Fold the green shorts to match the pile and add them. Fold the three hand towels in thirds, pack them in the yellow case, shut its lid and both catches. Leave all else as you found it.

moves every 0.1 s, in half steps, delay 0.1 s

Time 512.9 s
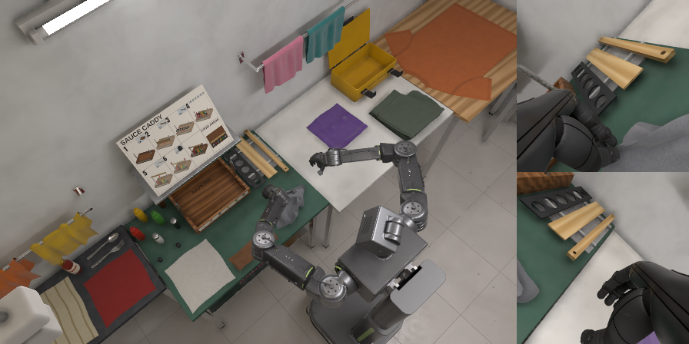C561 R531917477504600495435506576040t513513604i517566605m503566606r490566602l477568592e621863458 L474933449497600504557505418000t513475604i518464603m503464604r489462603l477460592e473859360

R474512490e470504501 L454508492502494501500
R476510490 L454508492
R480510492 L461514495502494501500
R485508494 L471520497
R489508496 L479526498500496500500
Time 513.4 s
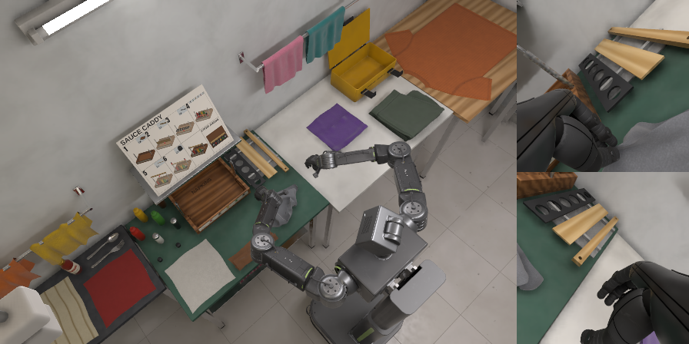C561 R527919476504600496435506576040t513513604i517566605m503566606r490566602l477568592e617863458 L466935448497600505560505420000t513475604i518464603m503464604r489462603l477460592e472860359

R491508496 L482528497500496500500
R489508496 L482528497
R490508494 L482526497500496500500
L488518497
hold
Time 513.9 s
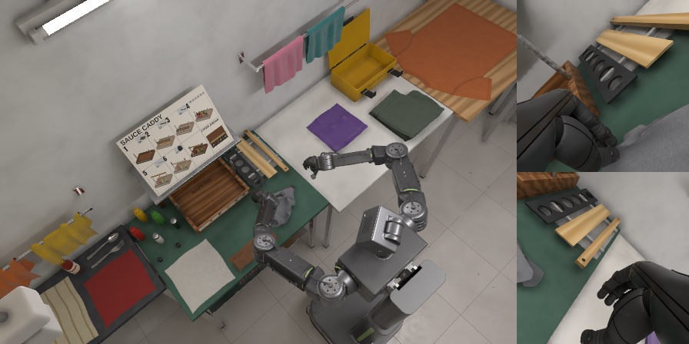C561 R524921475504600496435506576040t513513604i517566605m503566606r490566602l477568592e614865458 L462941448497600504562505422000t513475604i518464603m503464604r489462603l477460592e474865360

hold
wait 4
L500498500
hold
hold
hold
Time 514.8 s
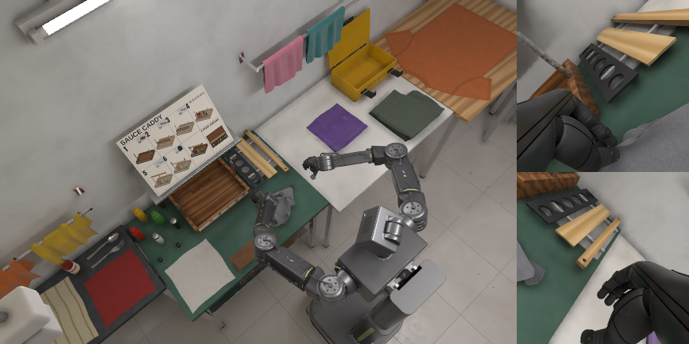C561 R524921475504600496435506576040t513513604i517566605m503566606r490566602l477568592e614865458 L461942449497600504562505422000t513475604i518464603m503464604r489462603l477460592e475865360

R507494498497500507500 L509476495503498503500
R511488500494500515500 L514452491505498504500e484470487
R517482500491502522500 L519432490507498505500e479458483
R520480499490502524500 L520426488507498505500e479456483
R520480499490502524500 L520426488507498505500
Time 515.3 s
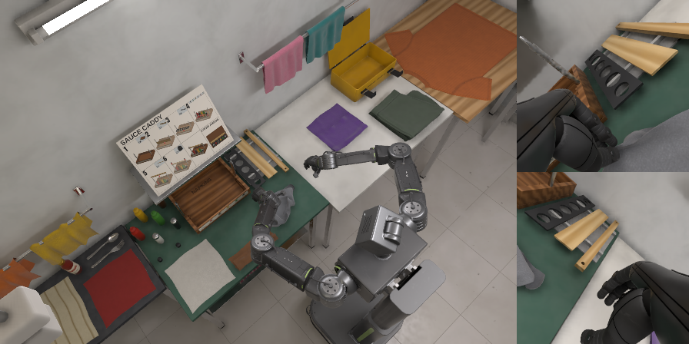C561 R526919475494599492435502576040t513513604i517566605m503566606r490566602l477568592e620865458 L464933448494600507563509423000t513475604i518464603m503464604r489462603l477460592e471860357

R519482501490502524500 L517428490507498505500
R517480500490500524500 L519428490505498504500
R519482501490500524500 L519428490505498504500
R520480499491500522500 L520426488507498505500e490464492
R520482499489502522500 L518426488507498505500e491462490
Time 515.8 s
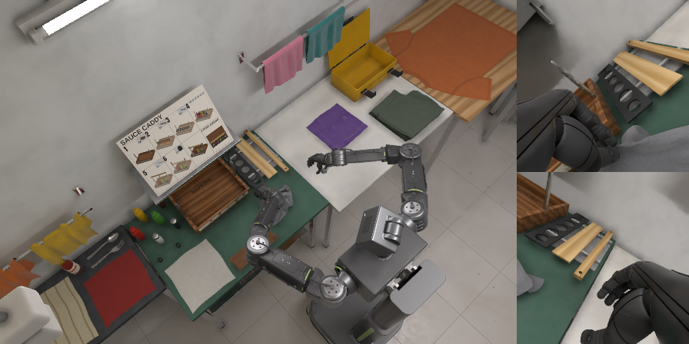C561 R529916475479597486436497576040t513513604i517566605m503566606r490566602l477568592e628865457 L467919446491599511564514424000t513475604i518464603m503464604r489462603l477460592e468854354

R515484495489502523500 L515420489508498507500e492458488
R509484493487504523500 L515416489510498508500e493456486
R508488490487504523500 L516412487512500509500
R506488491487504523500 L514410486512500509500
R504488489489502523500 L514410486511500511500
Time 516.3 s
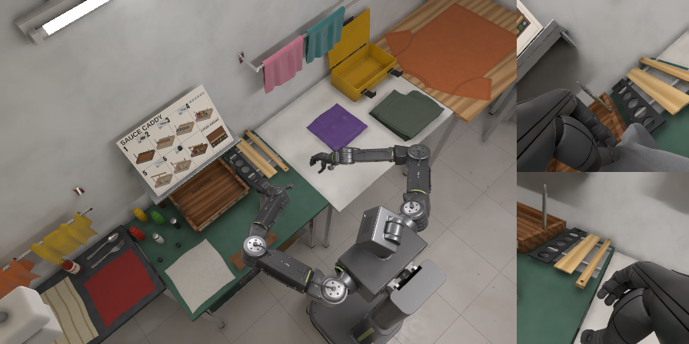C561 R531912474462590477438493578040t513513604i517566605m503566606r490566602l477568592e637865454 L471900445485597519563524426000t513475604i518464603m503464604r489462603l477460592e466843350

R504488489489504523500 L513410488511500511500
R506488490489504523500 L515410489511500511500e497462486
R506488490487504523500 L516410487512500509500e499458487
R506486490487502523500 L514410486512500509500e500456485
R504488489487502523500 L514410486512500509500
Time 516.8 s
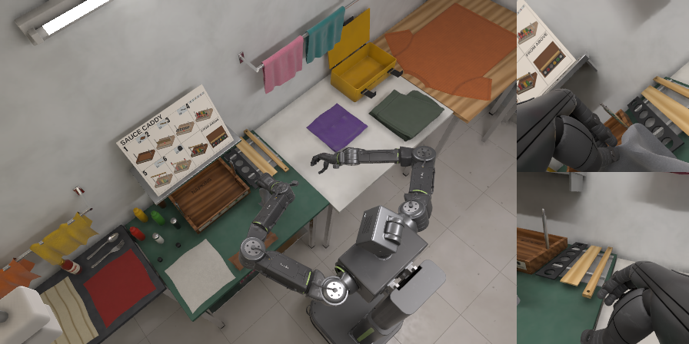C561 R532910473447580471442491581040t513513604i517566605m503566606r490566602l477568592e642866452 L473882443477594526561535429000t513475604i518464603m503464604r489462603l477460592e465835346

R504488489489504523500 L514410486512500509500
R504488489486504525500 L514410486511500511500e504460489
R504488489486504525500 L513410488511500511500e511444489
R506490490487504523500 L513416488512500509500e513440488
R504492491 L510440491509500506500
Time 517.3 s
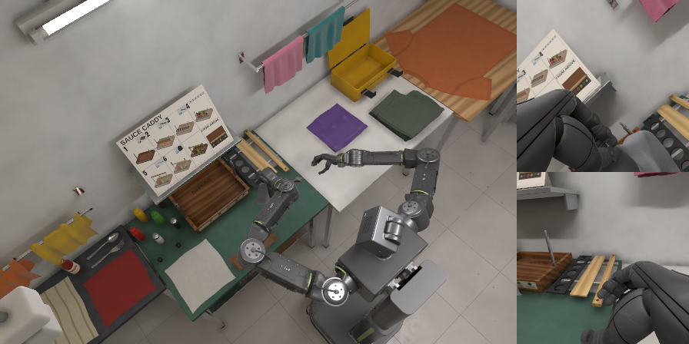C561 R532907471435568465445489583040t513513604i517566605m503566606r490566602l477568592e645867451 L476865441471590533558544432000t513475604i518464603m503464604r489462603l477460592e465828343

hold
R500498496 L501488496
hold
hold
hold
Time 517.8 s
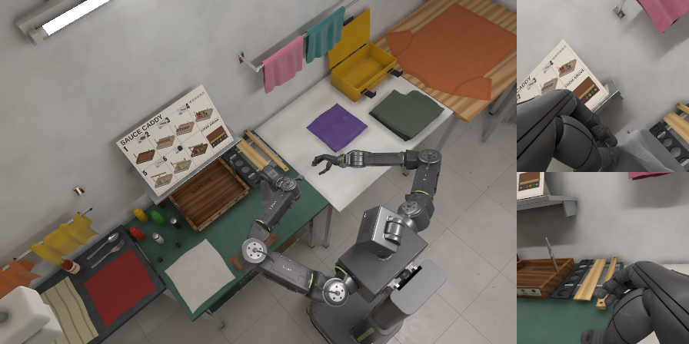C561 R532907470432564464446489584040t513513604i517566605m503566606r490566602l477568592e647868450 L476859441470588536558547433000t513475604i518464603m503464604r489462603l477460592e467822342

hold
hold
hold
hold
hold
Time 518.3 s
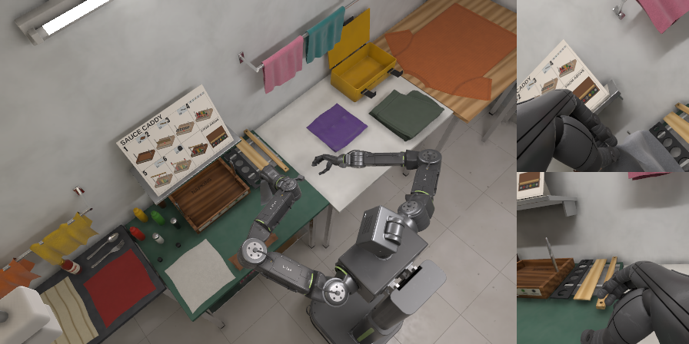C561 R532907470432564464446489584040t513513604i517566605m503566606r490566602l477568592e647868450 L477859441470588536558547433000t513475604i518464603m503464604r489462603l477460592e467822342

hold
hold
hold
hold
hold
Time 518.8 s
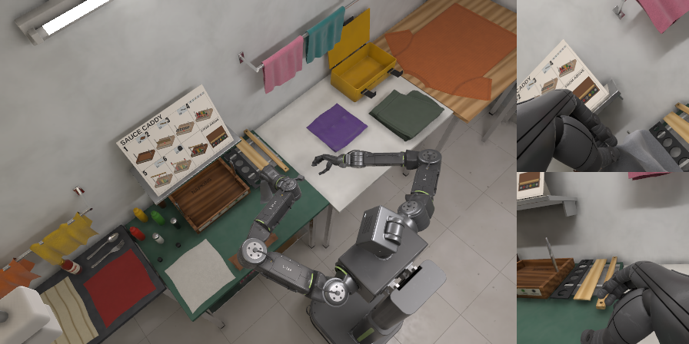C561 R532907470432564464446489584040t513513604i517566605m503566606r490566602l477568592e647868450 L477859441470588536558547433000t513475604i518464603m503464604r489462603l477460592e467822342

hold
hold
hold
hold
hold
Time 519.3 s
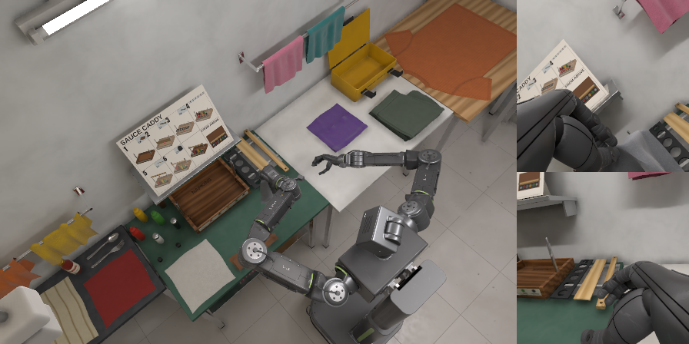C561 R532907470432564464446489584040t513513604i517566605m503566606r490566602l477568592e647868450 L477859441470588536558547433000t513475604i518464603m503464604r489462603l477460592e467822342

hold
hold
hold
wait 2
R477500493495498507500t500501500r500498500l500498500
R455502489489496513500t500506499i500498500m500498499
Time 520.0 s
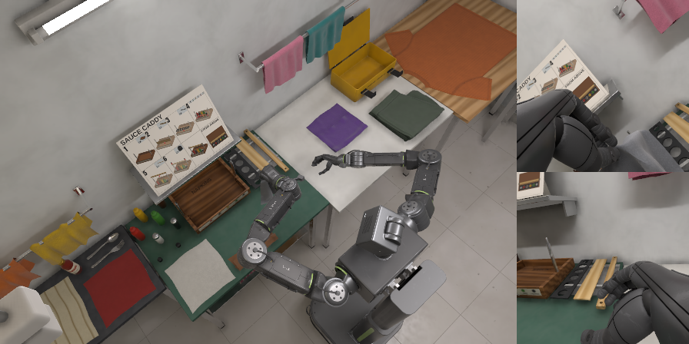C561 R532907470431563464446489584040t513513604i517566605m503566606r490565602l477567592e646868450 L477859441470588536558547433000t513475604i518464603m503464604r489462603l477460592e467822342

R438504484483494517500t500502500l500499500
R433504484482496519500t500503500l500499500
R433502484482496519500t500508499i500496500m500497500
R433504484482496519500t500501500i500499500m500500501
R431504483480494518500t500497501m500500501
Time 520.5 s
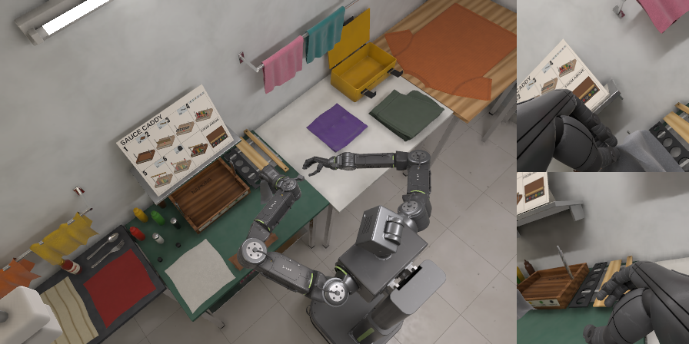C561 R518907467426548454444493583029t513521604i517562605m503563605r490564602l477565592e635872453 L477859441470588536558547433000t513475604i518464603m503464604r489462603l477460592e467822342

R431504483480494518500
R433504484482496519500
R437504486483496517500t500499500
R455502489489498513500
hold
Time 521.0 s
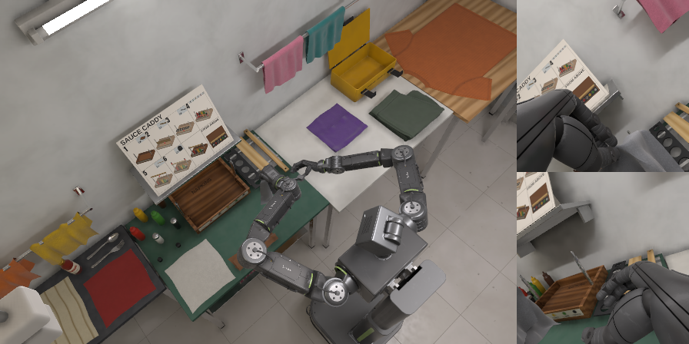C561 R504908464423532445441497581035t513516605i517563605m503564606r490564602l477565592e620868457 L476859441470588536558547433000t513475604i518464603m503464604r489462603l477460592e467822342

L501498496
hold
hold
hold
hold
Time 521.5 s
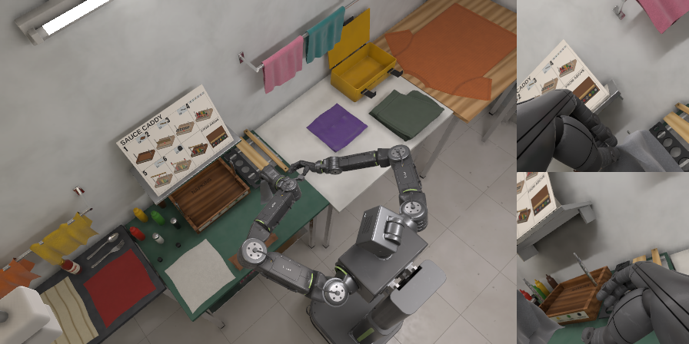C561 R503908464422531445442497581035t513516605i517563605m503564606r490564602l477565592e619868457 L477859440470588536558547433000t513475604i518464603m503464604r489462603l477460592e467822342

hold
hold
hold
hold
hold
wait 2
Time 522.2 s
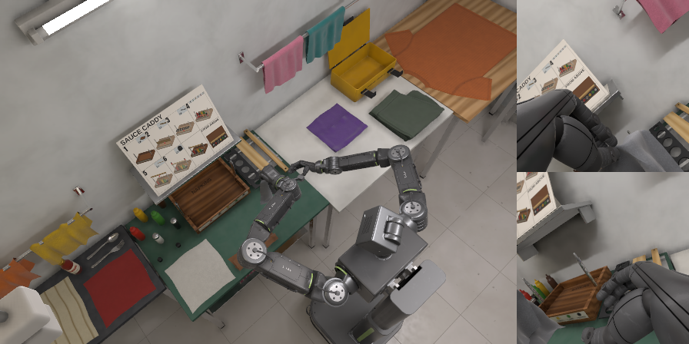C561 R503908464422531445442497581035t513516605i517563605m503564606r490564602l477565592e619868457 L476859440470588536558547433000t513475604i518464603m503464604r489462603l477460592e467822342

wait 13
R497498497499498502500 L499498497500510500500
R497496497497494501500 L496498499500520500500
R494494498497492501500 L494498500502530501500
R494494498497492501500 L494498500502532501500
R494494500499492502500 L494500500502534501500
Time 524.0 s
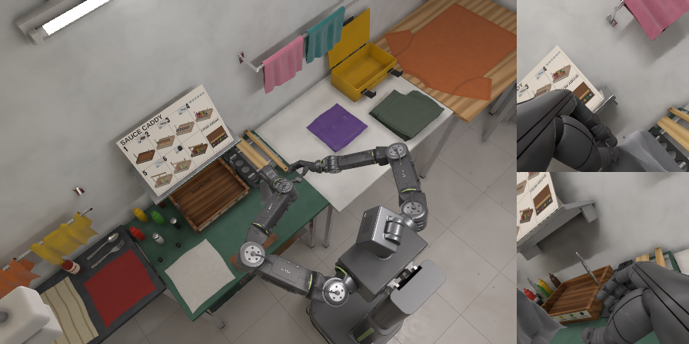C561 R503907464424529443439497579035t513516605i517563605m503564606r490564602l477565592e617865458 L476859441474588539550547427000t513475604i518464603m503464604r489462603l477460592e465823339

R494494498499490502500 L494500500500532500500
R494494498499490502500 L495498502500534500500e490508472
R496494499497490501500 L493498502500532500500
R496494499497492503500 L493498502500532500500
R496494500497492503500 L494498500500532500500
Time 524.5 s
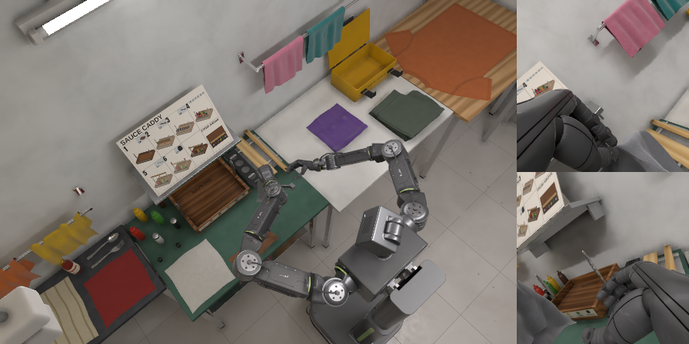C561 R501906464428527437434498575035t513516605i517563605m503564606r490564602l477565592e611859459 L475859442484588544529547416000t512475604i518464603m503464604r489462603l477460592e462826332

R494496500497492503500 L496498500501534498500
R494494500497492501500 L496498500501534498500e500492485
R494496498499492502500 L495500502501534498500
R494494498499492502500 L495498502502532501500
R493492497499492504500 L495498502502532501500
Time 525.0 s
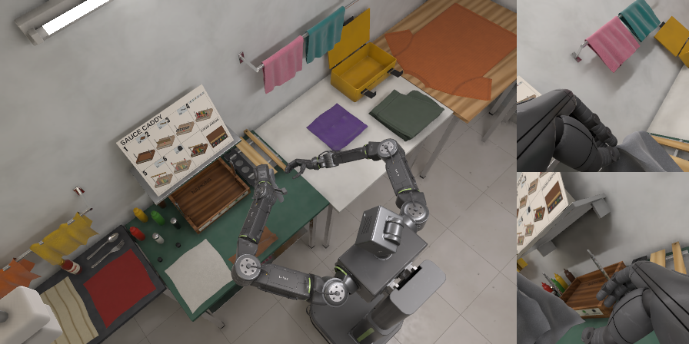C561 R500906464431525432430498571035t513516605i517563605m503564606r490564602l477565592e607857459 L474859443495589546510546412000t512475604i518464603m503464604r489462603l477460592e462825329

R493492497497492503500 L493496502502532501500
R491494496497492501500 L492496503500530500500
R489492496497490501500 L491494505502530501500
R489492496497492501500 L493498506502530501500
R490492494497490501500 L494498504502532501500
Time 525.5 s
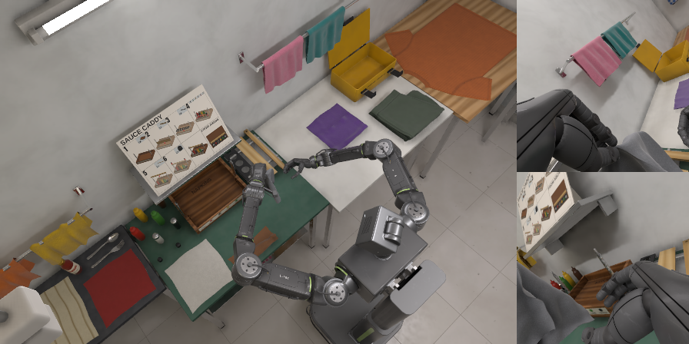C561 R498904463435522427425498566035t513516605i517563605m503564606r490564602l477565592e602856458 L472859444506588546489547412000t512475604i518464603m503464604r489462603l477460592e462826329

R489494496497492503500 L492500503500534500500
R491494494497492503500 L493498502500534500500
R491492494497492503500 L495498502501534498500
R491492494497492501500 L494498504503532499500
R489492496497492501500 L496498505503532499500
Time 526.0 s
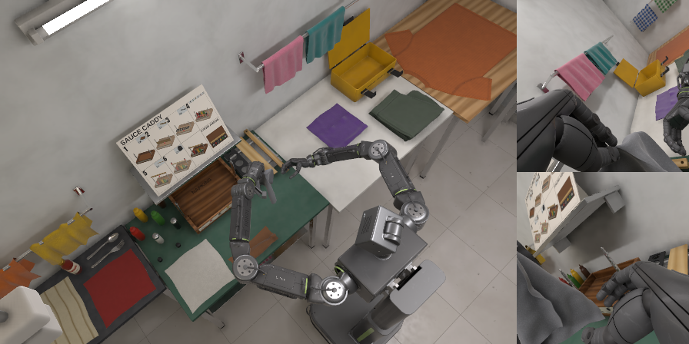C561 R496903463439520423421499562035t513516605i517563605m503564606r490564602l477565592e598856457 L471859445517588544468547417000t512475604i518464603m503464604r489462603l477460592e460840334

R489492496499492502500 L494500504502532501500
R489492496499492502500e477514493 L496500505500532500500e517518550
R491492494497492503500e481514493 L494500504500530500500
R495494496497494501500e487516495 L499498502500522500500
Re491510496
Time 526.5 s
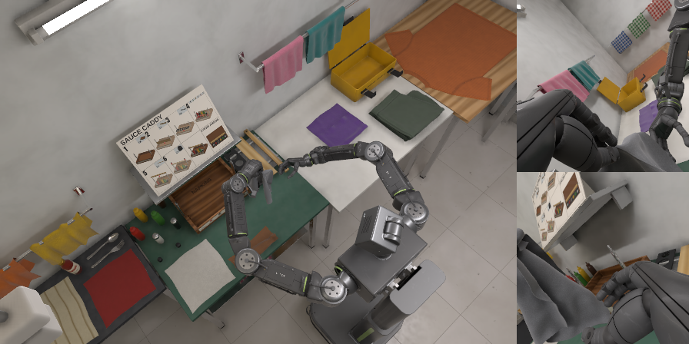C561 R493902462444518419418499557035t513516605i517563605m503564606r490564602l477565592e594857456 L469859446526588539451547427000t512475604i518463603m503464605r489462603l477460592e462844342

hold
hold
L501498498
L501498498
hold
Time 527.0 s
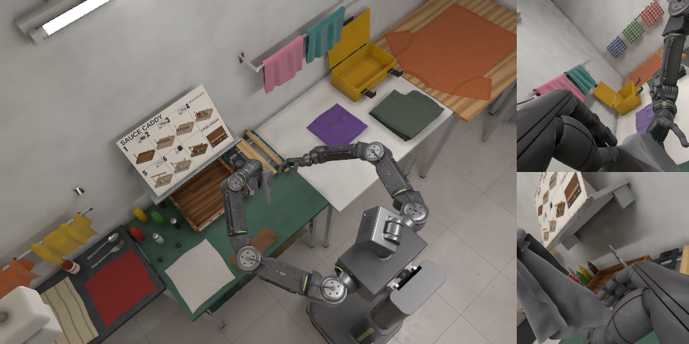C561 R493902462444518419418499557035t513516605i517563605m503564606r490564602l477565592e594857456 L469859446527588539450547427000t512475604i518463603m503464605r489462603l477460592e463844343

hold
hold
R503498497
hold
hold
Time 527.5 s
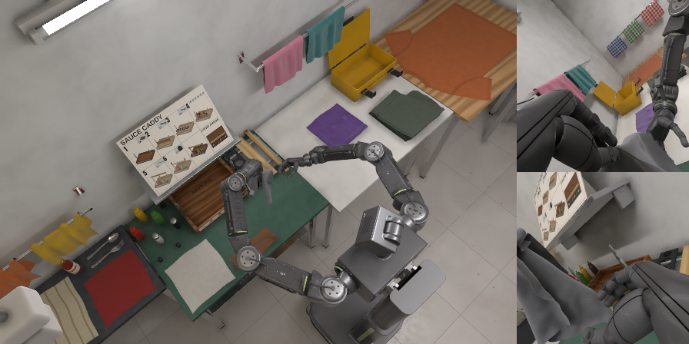C561 R493902462444518419418499557035t513516605i517563605m503564606r490564602l477565592e594857456 L469859446527588539450547427000t512475604i518463603m503464605r489462603l477460592e463844343

hold
hold
hold
hold
hold
